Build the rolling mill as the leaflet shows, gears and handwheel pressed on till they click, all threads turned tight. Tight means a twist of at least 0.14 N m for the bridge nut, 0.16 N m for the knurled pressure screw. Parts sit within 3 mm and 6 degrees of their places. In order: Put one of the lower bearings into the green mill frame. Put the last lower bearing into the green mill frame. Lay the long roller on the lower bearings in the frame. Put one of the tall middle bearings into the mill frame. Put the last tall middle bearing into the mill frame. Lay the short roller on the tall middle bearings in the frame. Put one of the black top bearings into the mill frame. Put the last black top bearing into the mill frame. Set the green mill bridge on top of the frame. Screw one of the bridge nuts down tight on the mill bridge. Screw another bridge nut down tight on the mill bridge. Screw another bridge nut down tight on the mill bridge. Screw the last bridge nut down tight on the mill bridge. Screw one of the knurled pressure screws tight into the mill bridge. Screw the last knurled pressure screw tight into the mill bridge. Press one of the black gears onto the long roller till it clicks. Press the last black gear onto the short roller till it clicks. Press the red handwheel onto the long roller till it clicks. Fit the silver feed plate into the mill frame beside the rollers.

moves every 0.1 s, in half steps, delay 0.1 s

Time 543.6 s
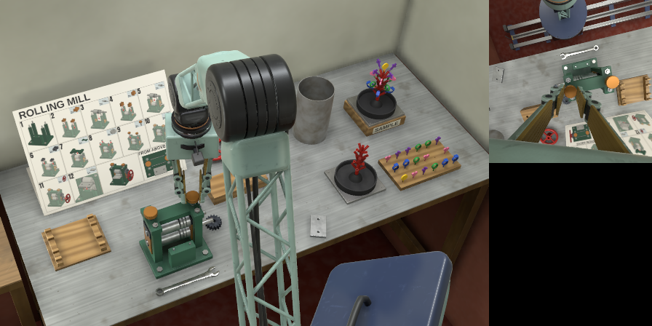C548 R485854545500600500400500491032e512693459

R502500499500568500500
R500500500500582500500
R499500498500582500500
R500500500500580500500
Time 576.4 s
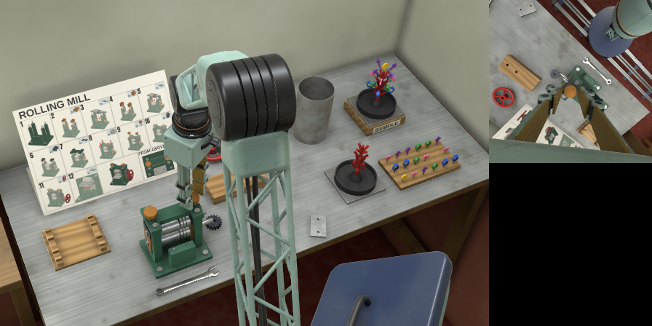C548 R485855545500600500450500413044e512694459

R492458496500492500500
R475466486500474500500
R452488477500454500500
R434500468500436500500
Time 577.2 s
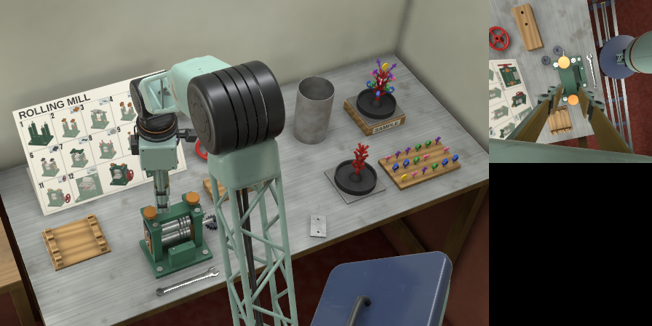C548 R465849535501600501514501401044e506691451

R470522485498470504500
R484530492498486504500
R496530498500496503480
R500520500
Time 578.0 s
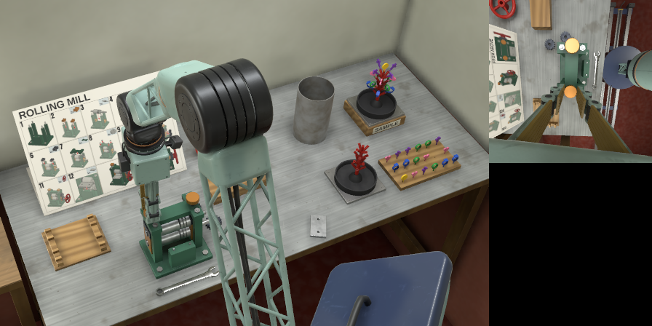C548 R459855532500600500534501406033e502693454

hold
hold
R502498499500534500500
R502498499500568500500
R502500499498584501500
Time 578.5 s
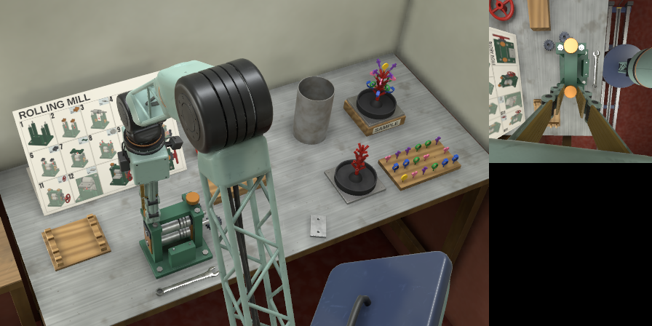C548 R459855532500600501526501403033e502693454

R500500500498584501500
R500502500497580500500
R500502500499552498500
hold
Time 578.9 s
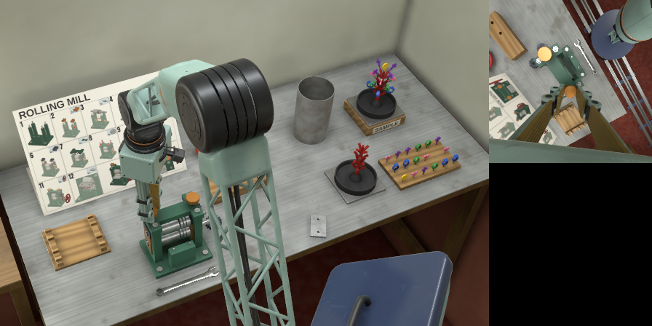C548 R459855533499600499468499405033e502693454

hold
hold
R499502498500504500512
hold
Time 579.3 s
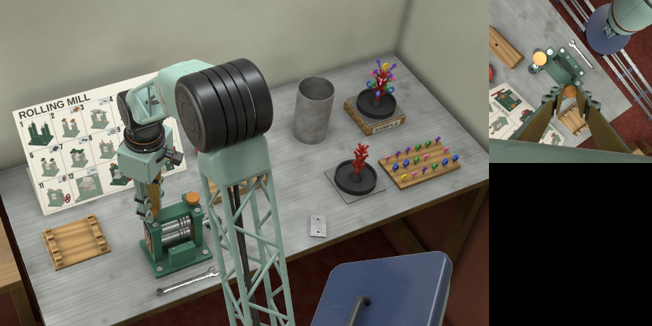C548 R460855532500600500460500408032e502693454

hold
hold
R501484502501500502500
R502458503501496502500
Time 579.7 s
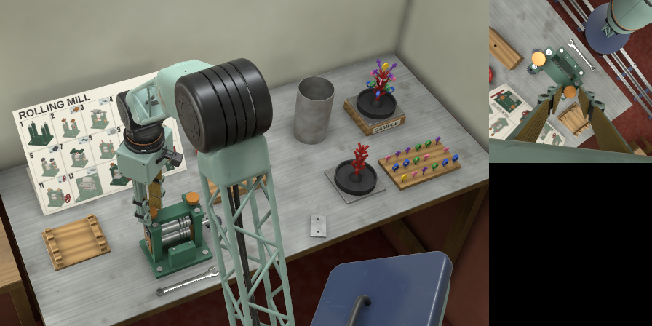C548 R460855532500600499459500409044e502693454

R509446513503486508514
R516462530505472514500
R523482540505462518500
R524496542505460521500
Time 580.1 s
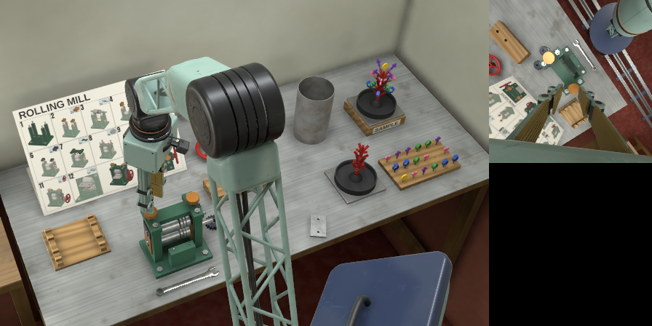C548 R462846535494600502469500405044e507691449

R524500542502462520500
R523500540502462520500
R522502541501460522500
R525500539501458522500
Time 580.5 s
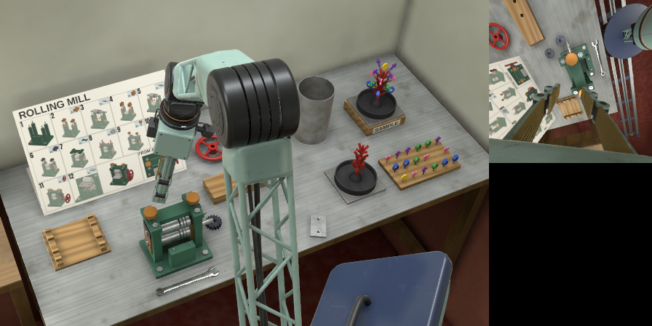C548 R467846544478598500499499400058e513692455

R527504545496456522500
R529502548493452525500
R531512554491450526500
R529522548487450524500
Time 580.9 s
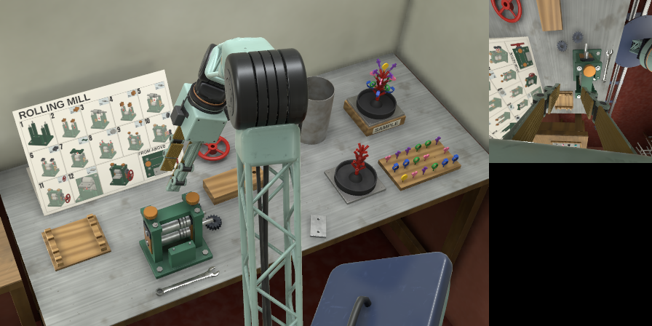C548 R473845554464592487533500405058e519698471

R528530546486452522500
R525544543487456519500
R524556537487462516500
R521566534485464513500
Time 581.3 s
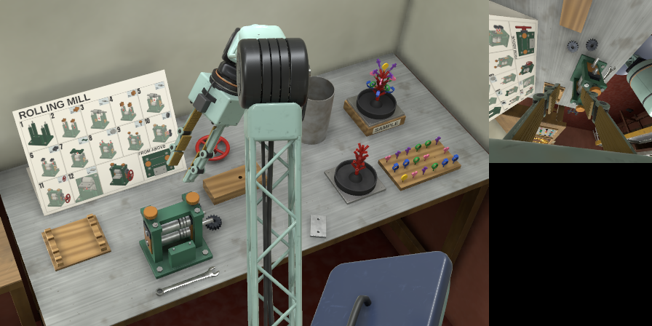C548 R479851564458584465564500423058e523713497

R519582531485466510500
R516600526489472508500
R514608520490476507500
R513604518492480506500
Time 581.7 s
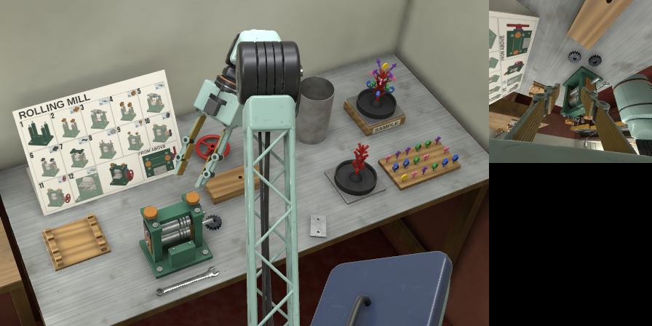C548 R484868571462575447581500442058e522735521

R509584516495484503500
R505556511497490502500
R502528503
R501512502
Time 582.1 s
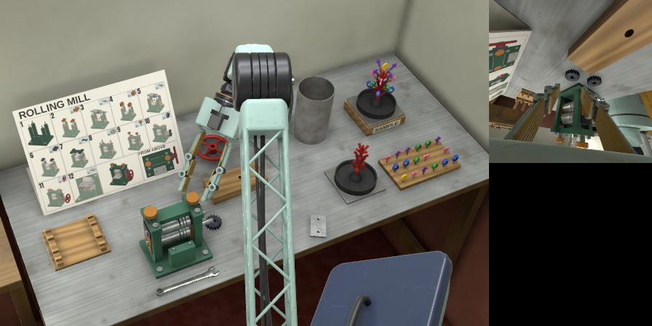C548 R486886575466570437588501453058e521754535

hold
R500500500502500499500
hold
R497514495
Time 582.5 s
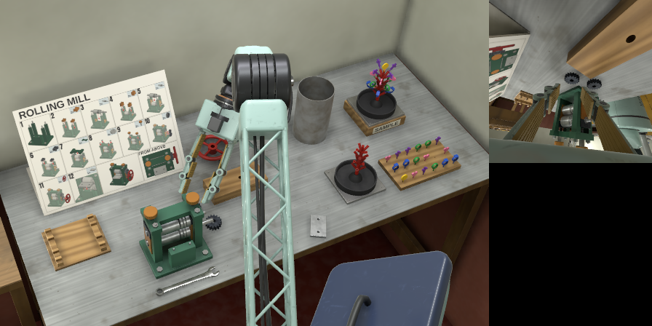C548 R486888575466570438588500453058e521754536

R494534487
R491542484
R492538486
R496524491
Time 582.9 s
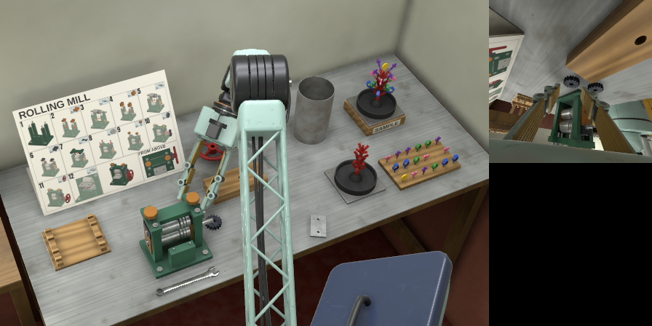C548 R485893573466570437588500453058e520756537

hold
R500500500
R500500500502500499460
R500500500502500499460
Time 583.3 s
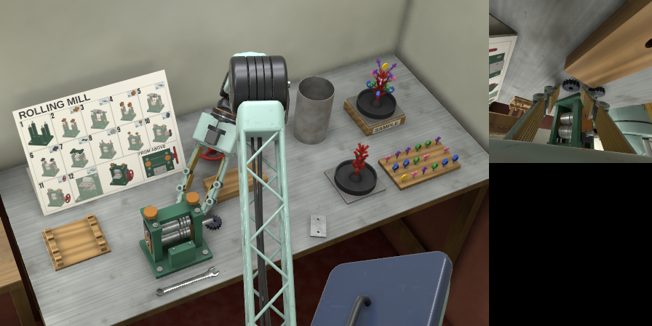C548 R484897572466570438588500453058e519757538

R500498500500500500460
R500500500500500500460
R500502500500500500490
R500502500500500500490
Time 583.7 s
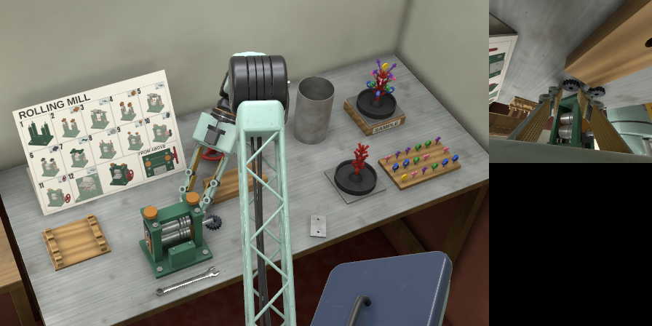C548 R484896572466571438588500453040e519757537

R500502500500500500490
hold
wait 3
R502472499502498499500
R502446499503494498500
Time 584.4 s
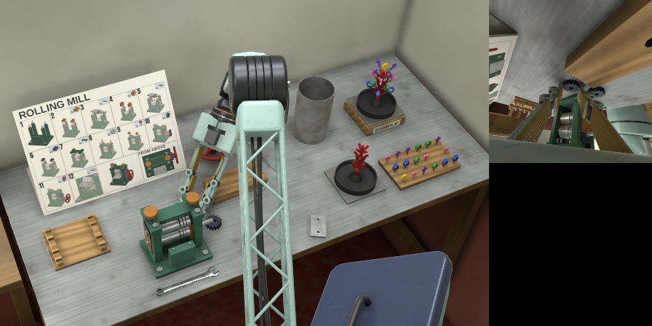C548 R484896572467571438588500453039e519757537

R507444495511482495500
R511462495519468492500
R515476490525454490500
R516484488530448491500
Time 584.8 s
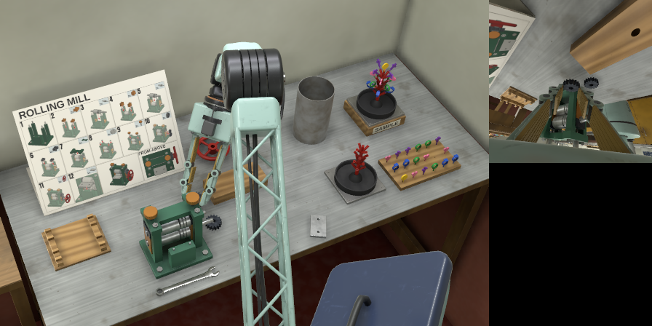C548 R486886570479578441595501468039e516747530

R516488488533446491500
R518488490534446496500
R516488488534444500500
R518488487535444505500
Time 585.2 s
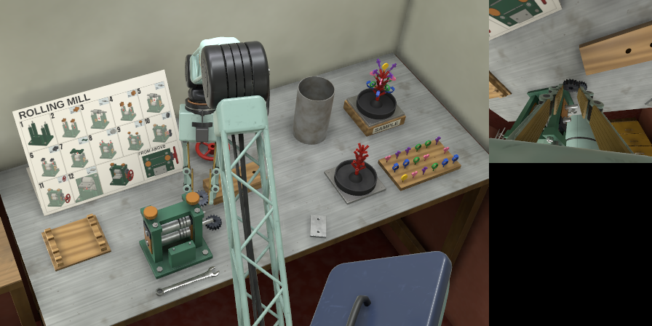C548 R490884568502591458600501508039e507733517

R516486488535446507500
R518486490534448510500
R516486488532448514500
R516486488529448516500
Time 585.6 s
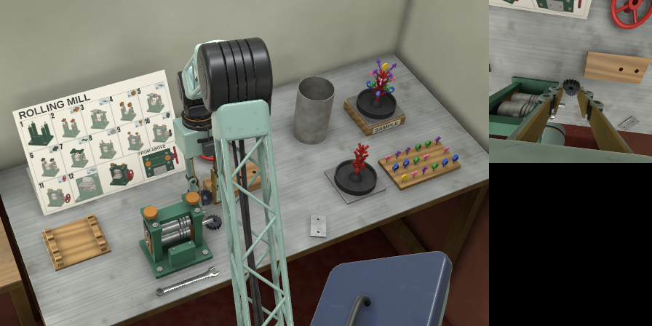C548 R493881565507599485588501547039e506717499

R515486490523452518500
R513488491517458517500
R511492492514462517500
R509492491513466518500
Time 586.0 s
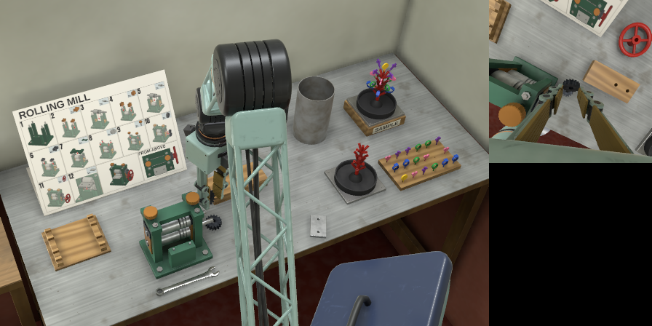C548 R496879563496600503566500575039e513706485

R510492493510470518500
R510492493509470516500
R510494493507470517500
R509494491507470517500
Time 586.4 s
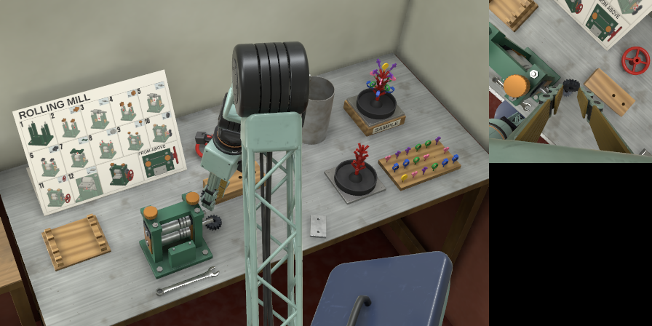C548 R498878562482598509546500589039e521703480

R510492493505470518500
R508492494505470518500
R510492493505466521500
R510492490504462524500
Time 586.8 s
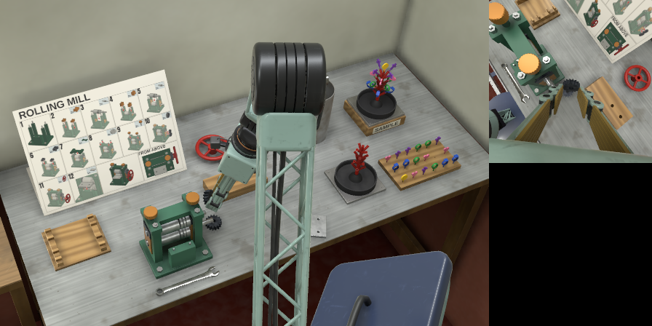C548 R500876560468594508525500597039e528703481

R513490491502458528500
R514490488500452532500
R515488487497448534500
R515488487493448535500
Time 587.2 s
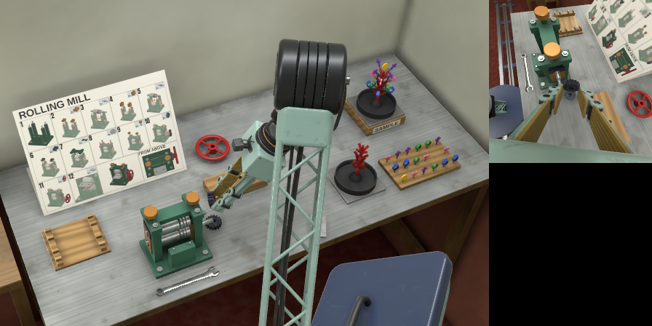C548 R503874557448586496491499600039e538707487

R515498487490452531500
R512512489488460525500
R507536493491472519500
R504564495494486509500
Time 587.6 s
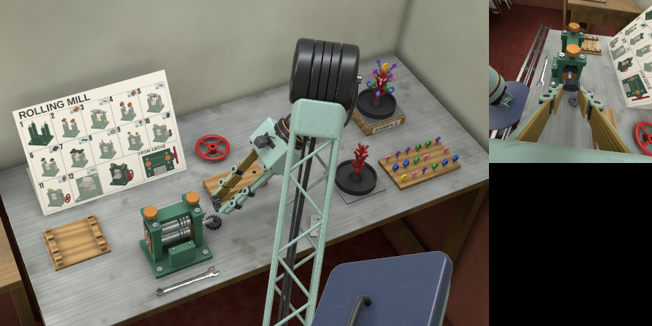C548 R506874555437573473460500592039e547719503

R502570496
R502556499502500499500
R502532499
hold
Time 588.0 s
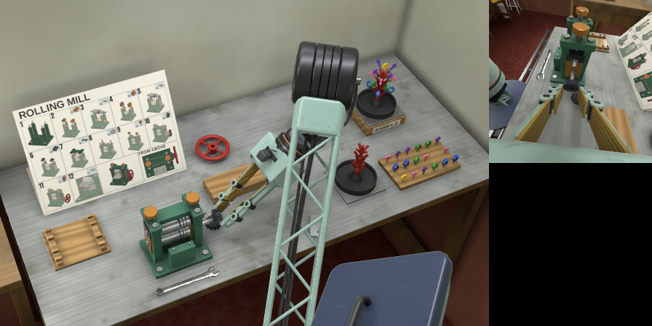C548 R506887555436570469456500590039e549730515

hold
hold
R500500500
R497500500
R494500499
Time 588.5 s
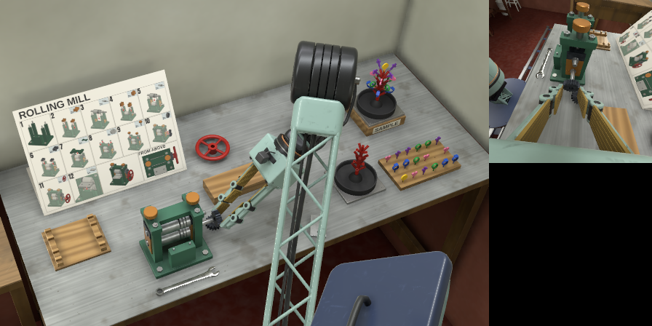C548 R506888555437571469456500590039e549730515

R490500497
R490500497
R492500496
R492498496
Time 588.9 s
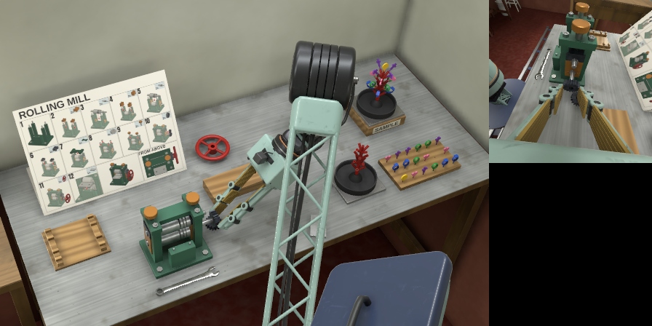C548 R504888554437571469456500590039e548730515

R492498496
hold
R500500500
hold
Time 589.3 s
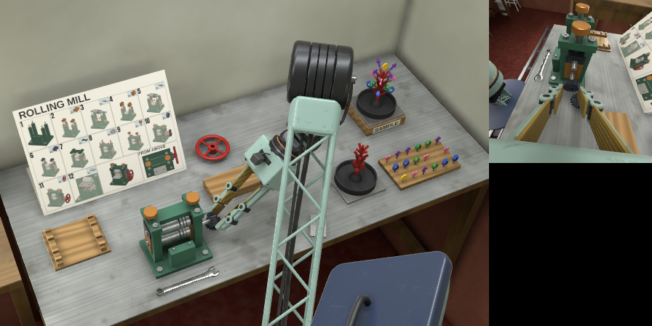C548 R503888553437571469456500590039e547729515

hold
R488498494
R474498487
R468500486
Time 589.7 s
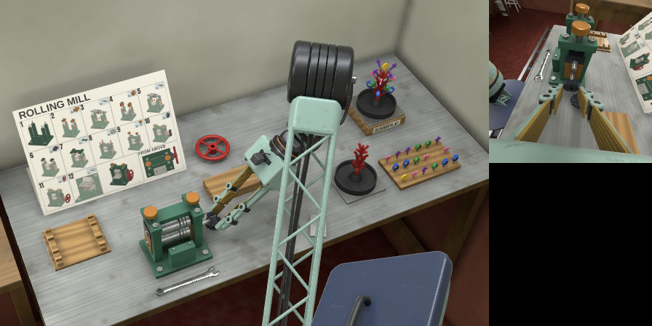C548 R502888553436571469456500590039e547729515

R474500487
R480498489
R485498493
R489500495
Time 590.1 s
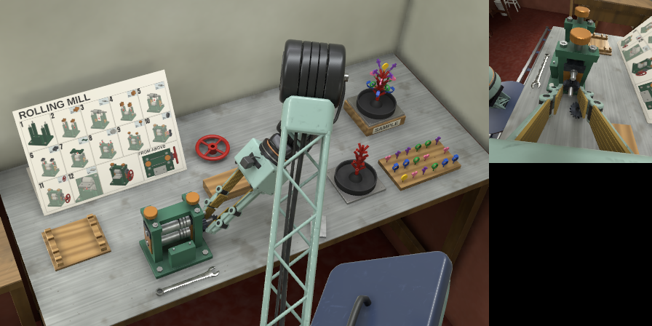C548 R496888550437571470456500590039e543728513

R488498494
hold
hold
R496498498
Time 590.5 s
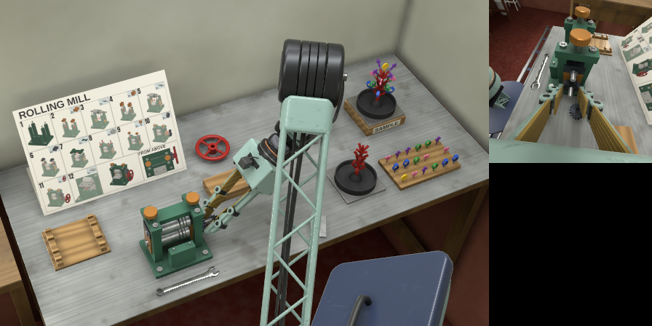C548 R496888550437572470456500590039e542727513

R500498500
R507498503
R511498505
hold
hold
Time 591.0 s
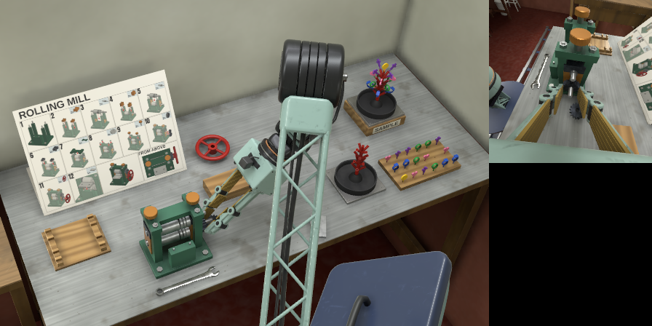C548 R496888550437571469456500590039e543728513

hold
R497498500
R494498499
R493498497
R496500498500500500511
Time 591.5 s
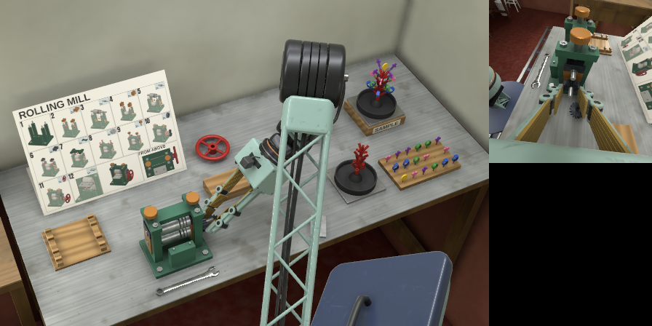C548 R496888550437571469456500590039e543728514

hold
hold
hold
R504496502
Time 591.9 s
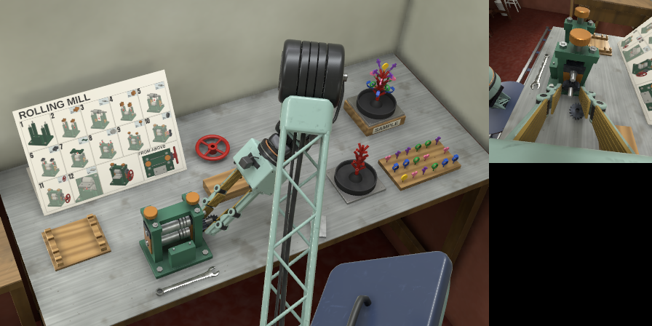C548 R496888550437571469456500590051e542728514

R516482508
R526462513500502500500
R522438511500506497500
R513422508503512490500
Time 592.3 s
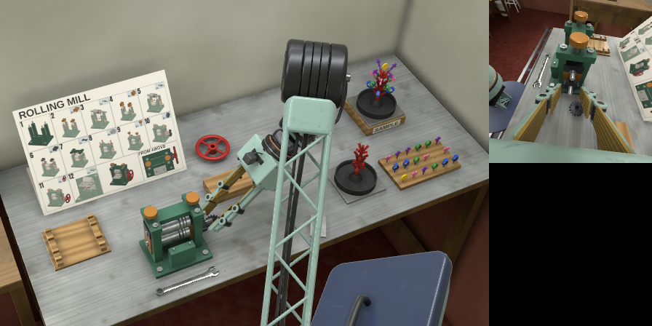C548 R499884552437571470457500590051e544726511

R503428508506524481500
R499444508508536473500
R497458510509542467500
R498464511507544465500
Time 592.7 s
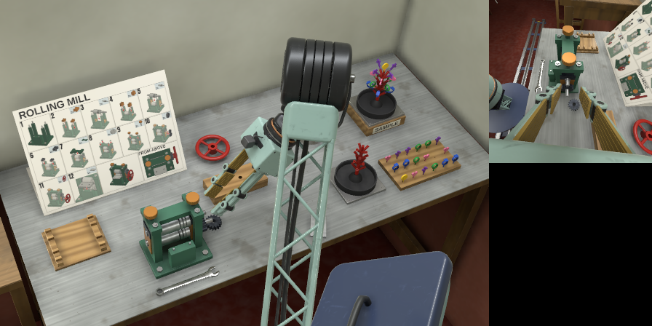C548 R500869554442580483473501596051e541711493

R498470511505542465500
R499474508501538467500
R497478507500534468500
R499482508496532471500
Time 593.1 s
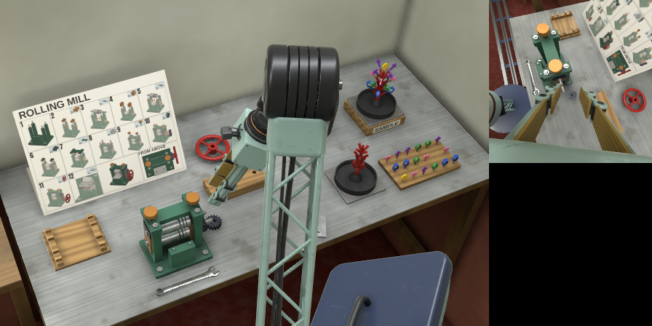C548 R500862556461592501505501600051e532699473

R499482508496532473500
R499486508494532475500
R498488504492532474500
R499494508490532472500
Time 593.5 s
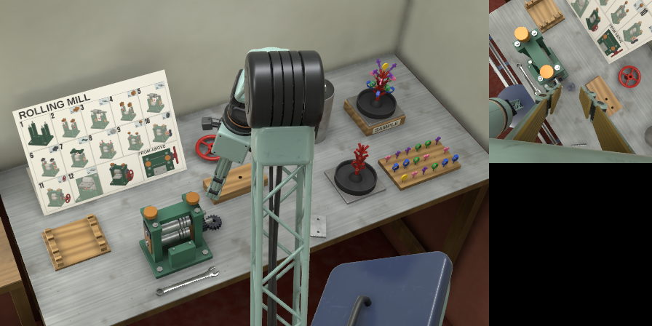C548 R500858557481598505530501595051e524696466

R499496508489534474500
R499498508486538473500
R497500507482540471500
R497500507478544472500
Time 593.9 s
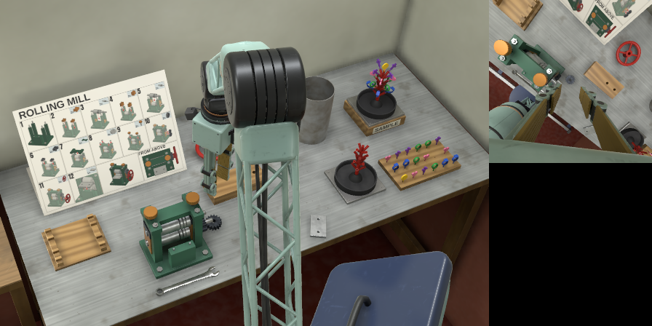C548 R500857559501600499554501584051e517698470

R497502510473546472500
R499504508472546474500
R497512507468546476500
R497524507466546480500
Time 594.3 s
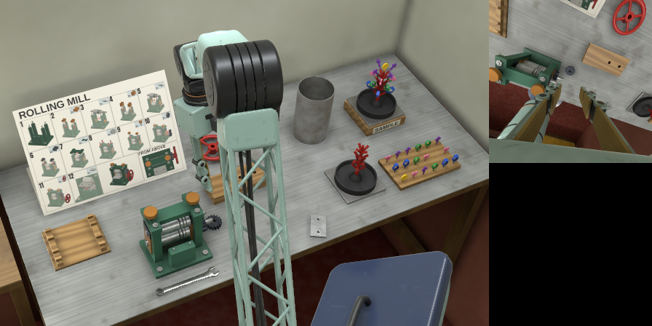C548 R499857561517596478579500561051e509707486

R497538510464546484500
R497550507465544488500
R497560507464544491500
R496568505464542494500
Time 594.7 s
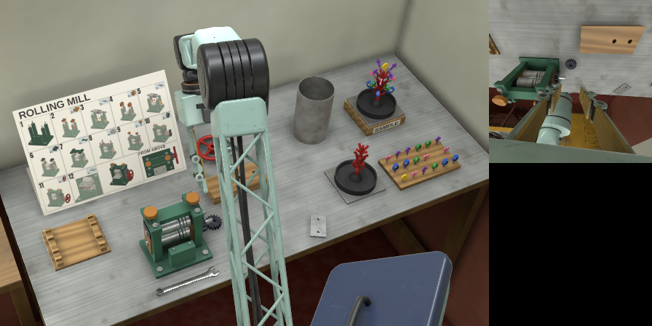C548 R499863563517585450595500531051e506726509

R496574505469536497500
R497580502480524499500
R500578500491512501500
R499560498
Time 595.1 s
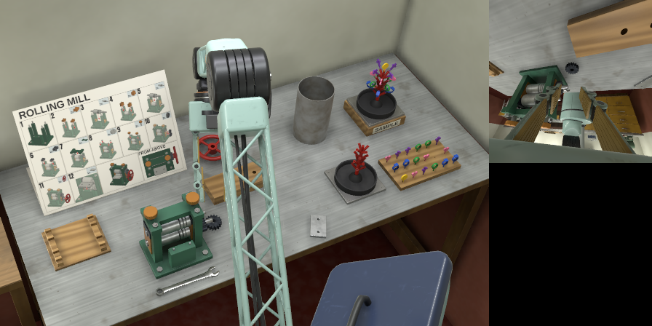C548 R498879564505571430600499506051e509747529

R499538498501502502500
R500518500
hold
hold
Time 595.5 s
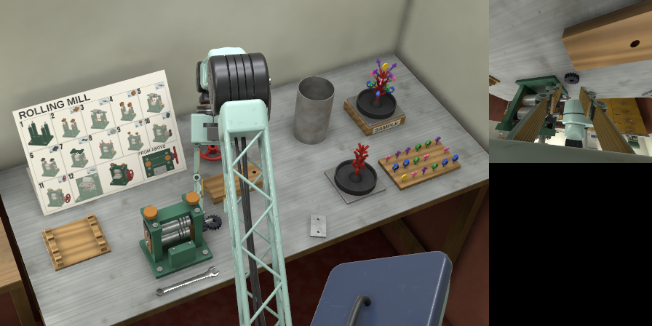C548 R498888564503570429600500504051e509754534

hold
R500520490
R500538483
R500542483
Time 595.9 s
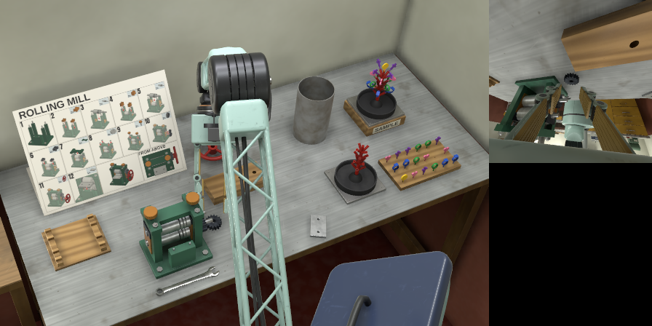C548 R498890563503571429600500504051e509753534

R500532486
R501520492
hold
R500500500
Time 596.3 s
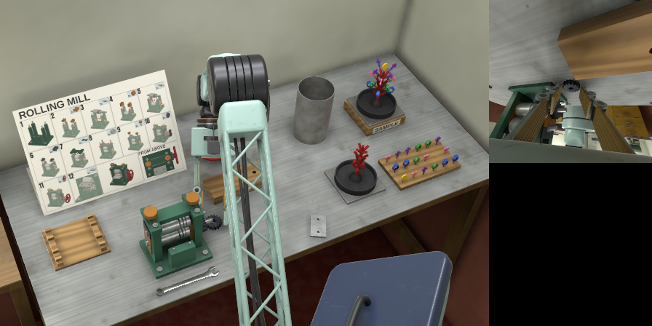C548 R498897560503570429600500504051e509756535

R498500501500500500460
R500500500500500500460
R500500500500500500460
R500498500500500500460
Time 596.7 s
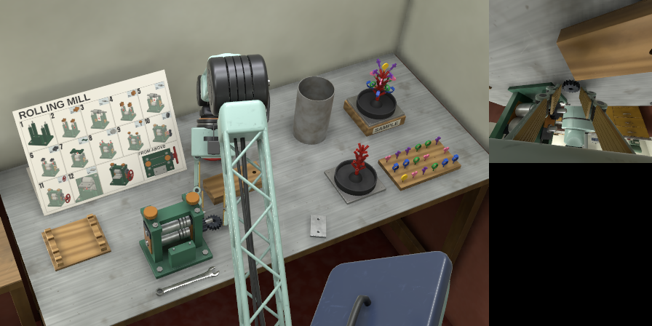C548 R498897560503571429600500504049e509756535

R500500500500500500490
R500500500500500500490
R500500500500500500490
hold
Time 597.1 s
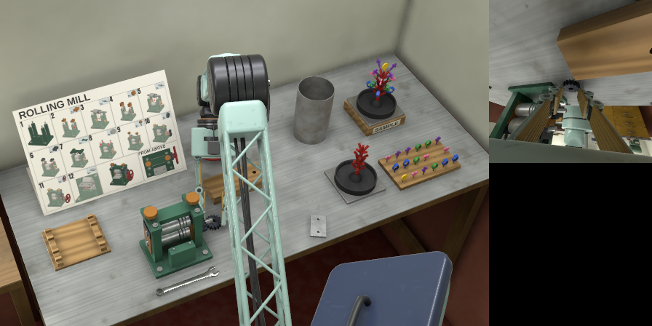C548 R498897560503571429600500504039e509756535

hold
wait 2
R507478503
R512450506
R511418505
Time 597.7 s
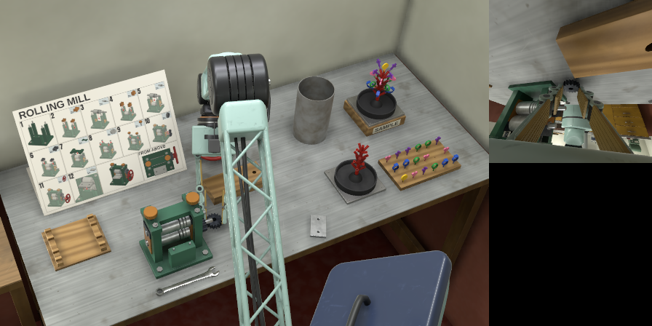C548 R499894560503570429600500504039e509755535

R504402502503498500500
R502414499507490500500
R500438497513478501500
R499464496522466504500
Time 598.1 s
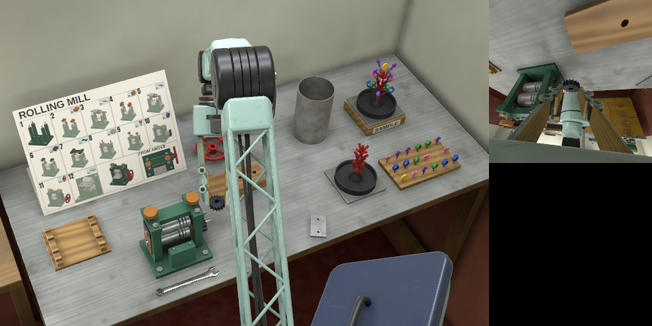C548 R500875561505575434600501509039e511742526

R501480494531458505500
R501486494536454509500
R501486494536452514500
R501484494537452518500
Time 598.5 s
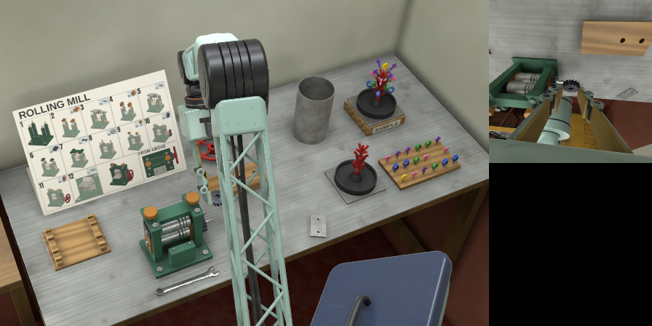C548 R500871559518588455592501540039e506726510

R501484494534454520500
R501484494532454524500
R501486494528454526500
R503484493525456529500
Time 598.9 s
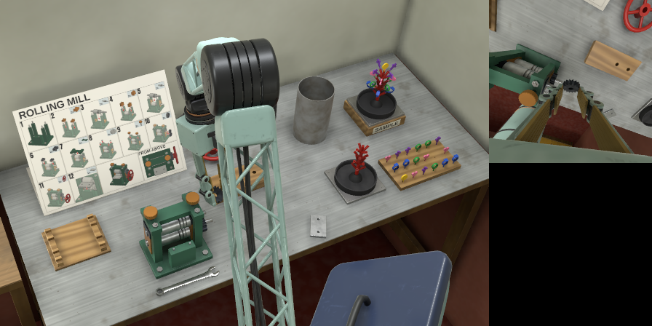C548 R500869558514598485571500570039e508709488

R501486494521458529500
R501488494517462527500
R499490496513466525500
R499492496509468523500
